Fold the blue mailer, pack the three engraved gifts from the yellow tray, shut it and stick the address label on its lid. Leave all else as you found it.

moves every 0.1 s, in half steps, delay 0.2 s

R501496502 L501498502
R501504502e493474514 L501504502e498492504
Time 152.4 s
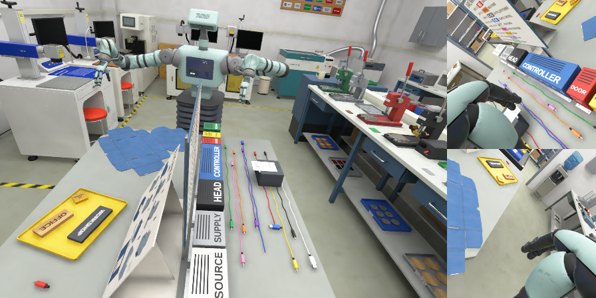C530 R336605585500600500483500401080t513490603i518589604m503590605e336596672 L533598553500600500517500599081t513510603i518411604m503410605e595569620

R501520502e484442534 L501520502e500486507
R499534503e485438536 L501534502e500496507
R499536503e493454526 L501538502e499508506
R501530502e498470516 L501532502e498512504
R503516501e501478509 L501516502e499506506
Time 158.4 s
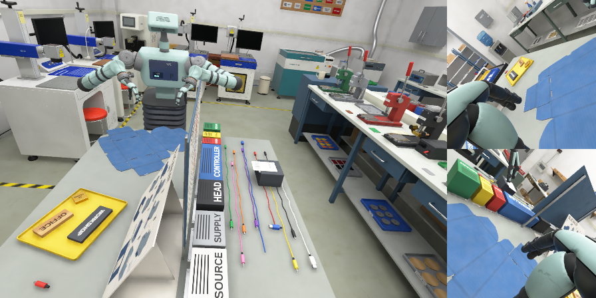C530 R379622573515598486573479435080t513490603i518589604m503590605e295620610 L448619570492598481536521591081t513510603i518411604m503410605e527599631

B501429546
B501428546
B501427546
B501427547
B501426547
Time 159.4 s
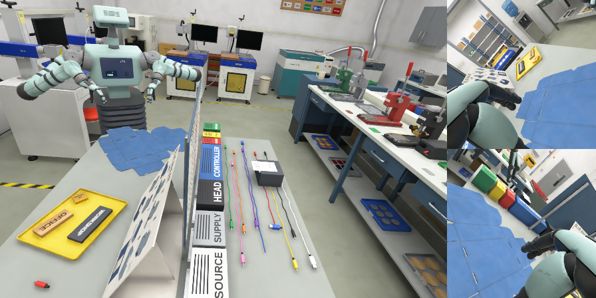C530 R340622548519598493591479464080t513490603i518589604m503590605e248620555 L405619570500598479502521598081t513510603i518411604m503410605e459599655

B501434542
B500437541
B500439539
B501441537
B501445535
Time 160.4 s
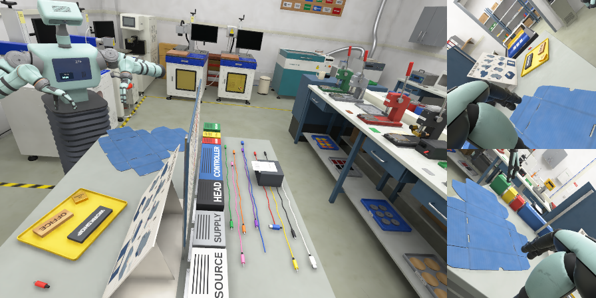C530 R315622519521598499598479492080t513490603i518589604m503590605e225620498 L372620559506598480474520594081t513510603i518411604m503410605e398599655

B500470520
B500474517
B500478514
B500483511
B500488507
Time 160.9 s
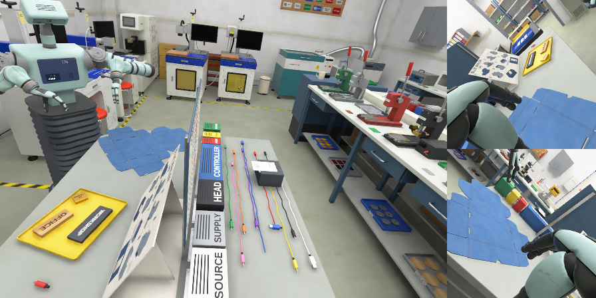C530 R310622510521598500598479500080t513490603i518589604m503590605e222620481 L363620554507598481466520592081t513510603i518411604m503410605e381598652

B500493504
B500497503
B502494508
B507485517
B511476528
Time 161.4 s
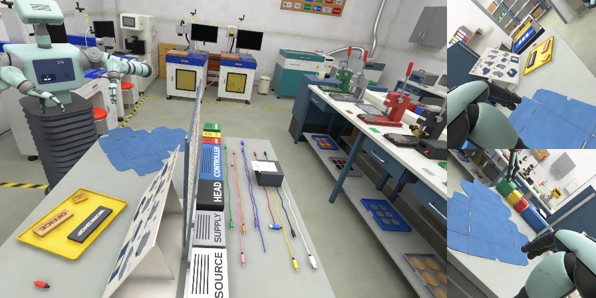C530 R309622508521598501598479502080t513490603i518589604m503590605e222620475 L361619553508598481464521591081t513510603i518411604m503410605e375598651

B515468538
B519460546
B523453554
B525448561
B527445566
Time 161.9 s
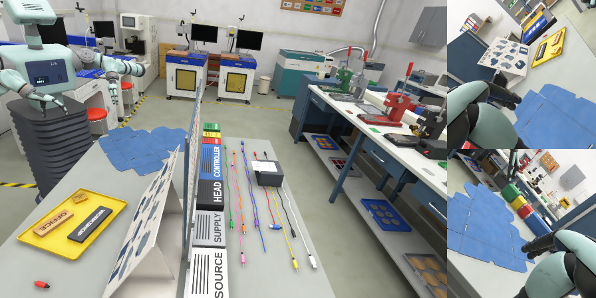C530 R317622498520598503597479516080t513490603i518589604m503590605e232620456 L362619550510598482452521585081t513510603i518411604m503410605e365599648

B529443569
B531441571
B530441571
B529442569
B527445564
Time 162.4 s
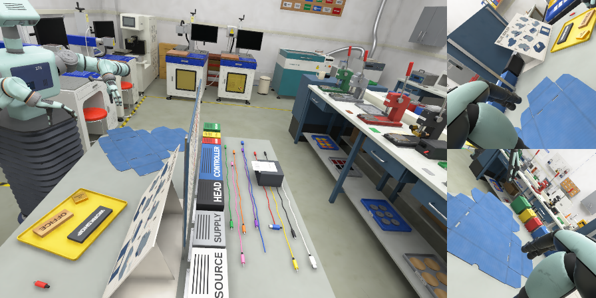C530 R336622483519598509589479540080t513490603i518589604m503590605e264620421 L366620545514598485431521570081t513510603i518411604m503410605e343599641

B525450559
B522456553
B518462545
B514470535
B510479525
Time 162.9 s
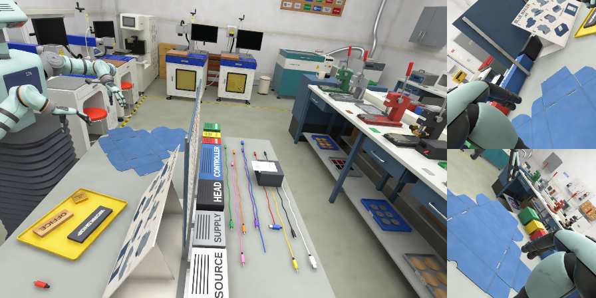C530 R357622473516598513577479561080t513490603i518589604m503590605e307620394 L371620540517598490416520551081t513510603i518411604m503410605e322598627

B505488514
hold
hold
hold
hold
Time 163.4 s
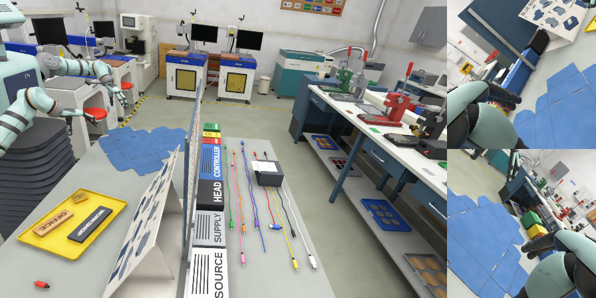C530 R361622472515598514574479565080t513490603i518589604m503590605e315619390 L372620540518598490414520547081t513510603i518411604m503410605e319598624

hold
hold
hold
hold
hold
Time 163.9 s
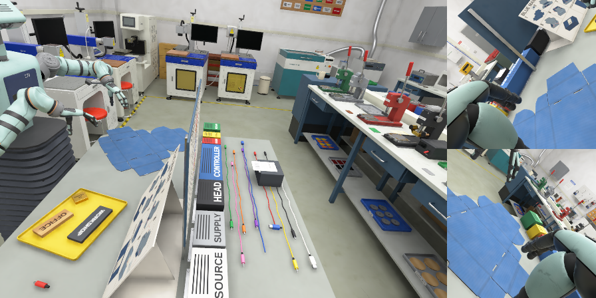C530 R361622472515598514574479564080t513490603i518589604m503590605e315620390 L372620540518598490414520547081t513510603i518411604m503410605e320598624

hold
hold
Li499500500m500511500
Li497500500m500533492
Li496500500m501548473
Li496500500m502540461
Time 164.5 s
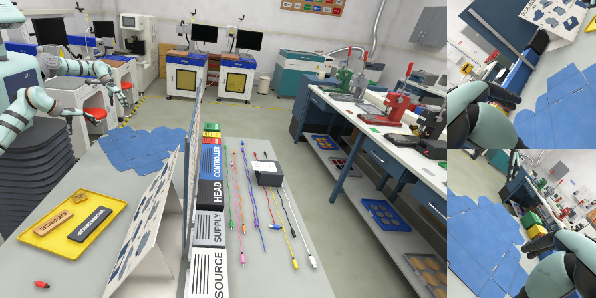C530 R361622472515598514574479564080t513490603i518589604m503590605e315620390 L372620540518598490414520547081t513510603i518411604m503412605e320598624

Lm502521466
Lm501506481
Lm500501493
hold
hold
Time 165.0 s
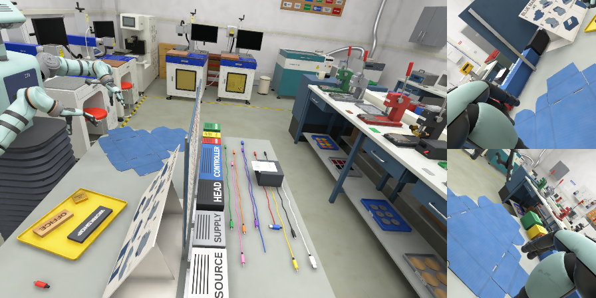C530 R361622472515598514574479564080t513490603i518589604m503590605e315620390 L372620540518598490414520547060t513511603i513412604m505463565e319598624

Ri499500500m500489500
Ri497500500m500467492
Ri496500500m501452473
Ri496500500m502460461
Rm502479466
Rm501494481
